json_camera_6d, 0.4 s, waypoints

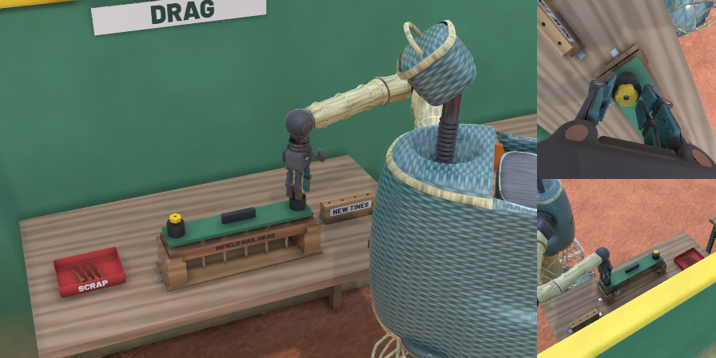R 94 32 2182, 1 86 51, -48 45 -76, 44. Camera 2116, 0 -86 -51
{"arm": {"position": [0.094, 0.032, 2.182], "rotation": [0.878, 0.235, -0.416, -0.478, 0.448, -0.756], "gripper": 0.044}}

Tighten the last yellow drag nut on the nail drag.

{"arm": {"position": [0.094, 0.032, 2.183], "rotation": [0.951, -0.165, 0.262, 0.310, 0.480, -0.821], "gripper": 0.044}}
